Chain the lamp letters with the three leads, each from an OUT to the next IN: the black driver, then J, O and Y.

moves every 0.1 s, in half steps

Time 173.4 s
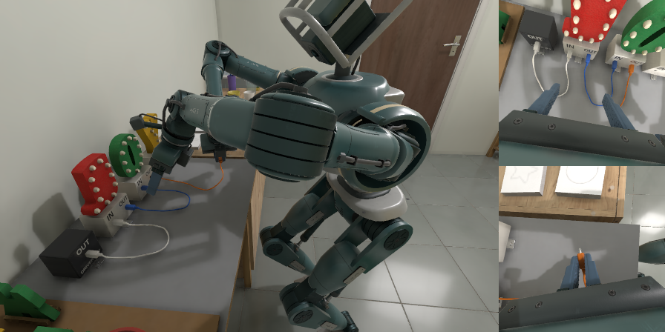C531 R469607438489587549597500523012e470528480 L439586376450586507514500599081e510528311

R451490503500462502500
R449494503500462502500
R449496503500460500500
R447498503500460500500
R447500503502462500500
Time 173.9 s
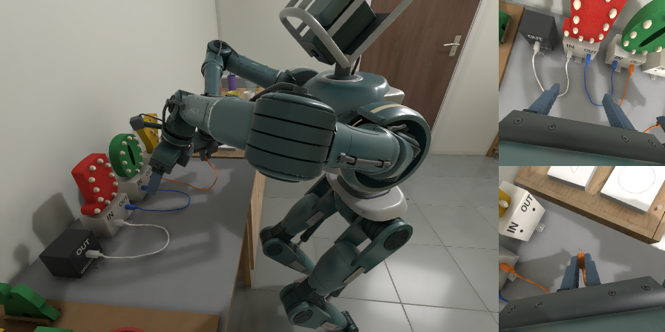C531 R455605439472587541583500556012e471528485 L439586376450586507514500599081e510528311

R447502501502462500500e505500519
R449504501500462500500e506500521
R449506501500460502500
R449508501500460502500
R451510501500462500500
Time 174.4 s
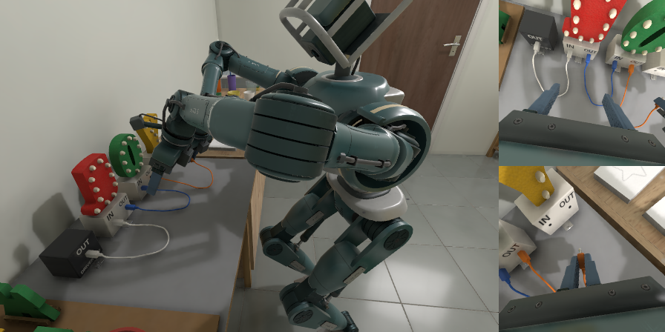C531 R443607439460586531561500579012e472529491 L439586376450586507514500599081e510528311

R451510501500462500500
R453512502500462500500
R455514500500460500500
R458514498500460500500
R460514499500462500500
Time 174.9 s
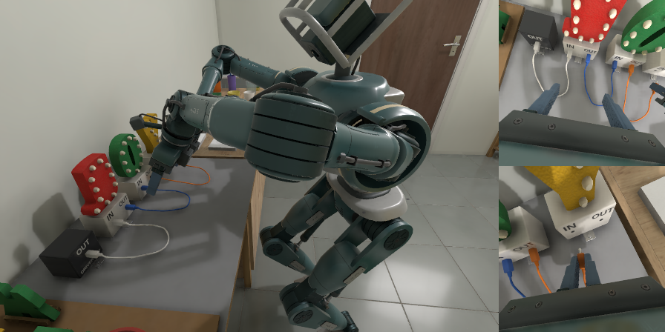C531 R429611439452587513526500597012e474533498 L439586376450586507514500599081e510528311

R469510501500470500500
R480508500500480500500
R492504501500490500500
R498502500
hold
hold
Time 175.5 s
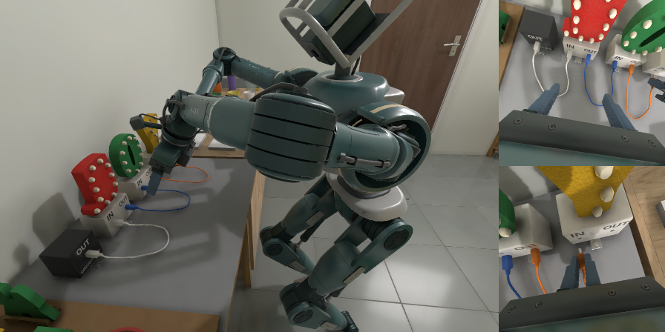C531 R425612439450587507513500599012e474535502 L439586376450586507514500599081e510528311

R491498504
R480496509
R478498510
R479500506
R477500504e497496491
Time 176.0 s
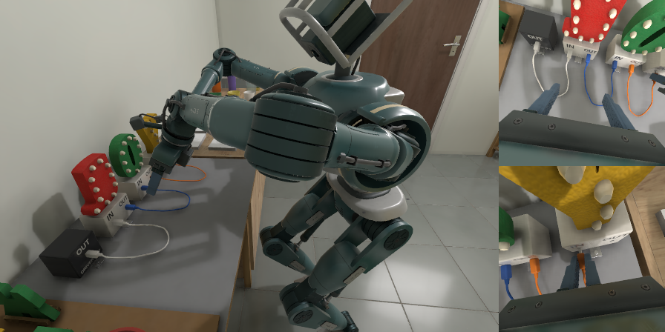C531 R421612441451587507513500599012e474536502 L439586376450586507514500599081e510528311

R475498502
R471498503
R469500505
R473500503
R479500502
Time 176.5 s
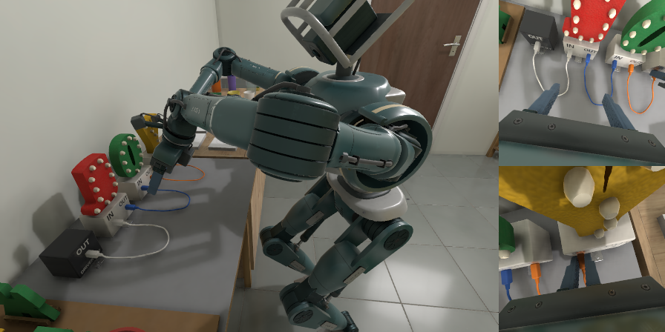C531 R419612441452588507513499599012e474535501 L440585376450586507514500599081e510528311

R492500501499500504500
R506500499
R508500499
R509500497500500500500
hold
hold
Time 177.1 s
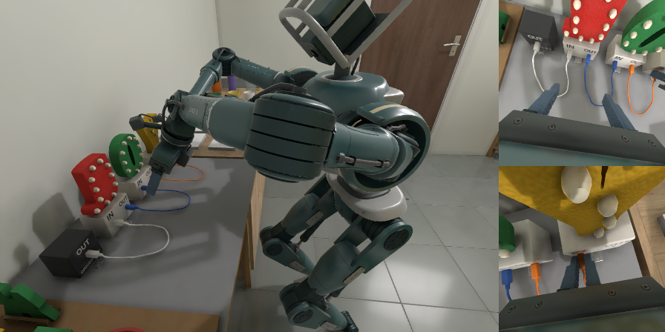C531 R419612441451587506513500599012e474535502 L439586376450586507514500599081e510528311

R509498497500500498515
hold
hold
R502500500
hold
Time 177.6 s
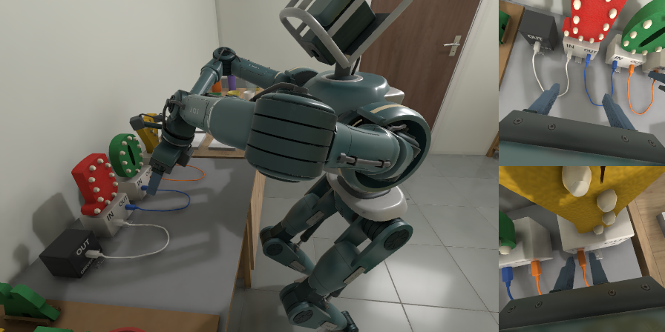C531 R420611441451587507513500599027e474535501 L439586376450586507514500599081e510528311

hold
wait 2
R508482499
R521462498
R538442495
R550432493500500500540
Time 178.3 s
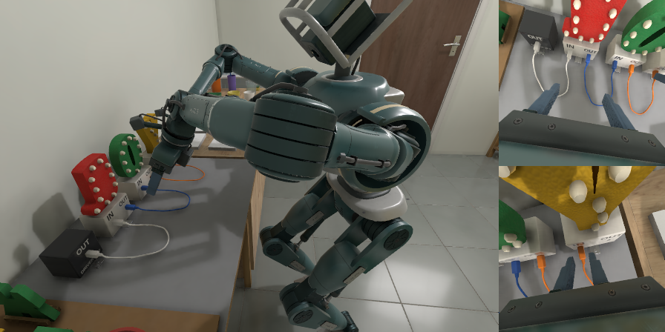C531 R424604440451587507513500599027e477532503 L439586376450586507514500599081e510528311

R558428492500500500540
R563432491500500500540e526462511
R565438491500500500539e527462509
R567444492e525466507
R558460492e518476503
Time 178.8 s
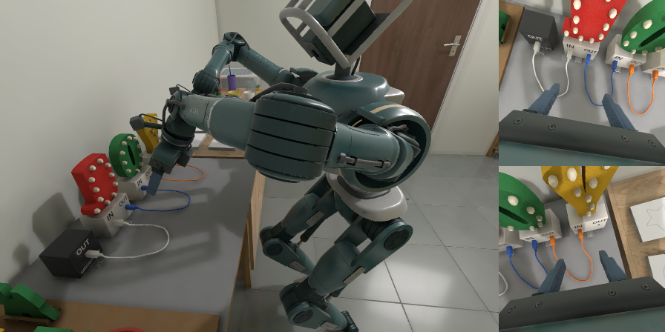C531 R441587438451587506513500599068e484523507 L439586376450586507514500599081e510528311

R546478494e512484500
R525492496
hold
hold
hold
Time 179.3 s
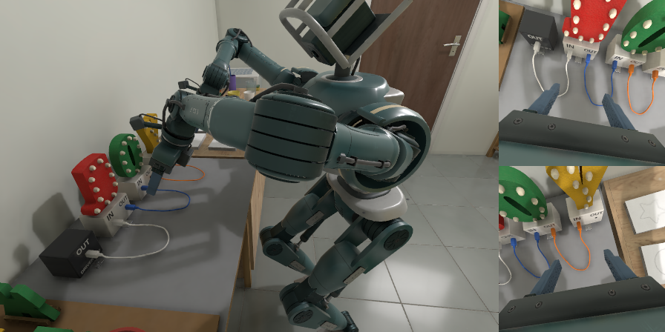C531 R447584437451587506513500599080e485520507 L439586376450586507514500599081e510528311

hold
hold
hold
hold
hold
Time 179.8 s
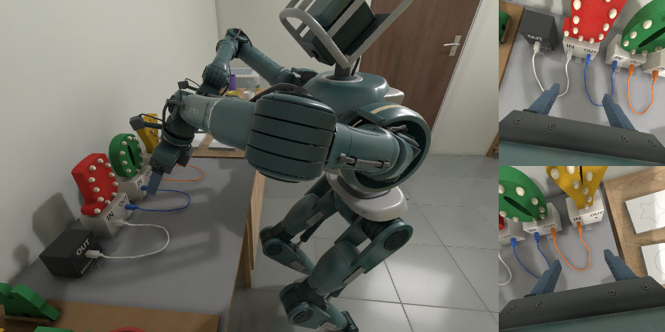C531 R447584437451587506513500599080e485520507 L439586376450586507514500599081e510528311

done
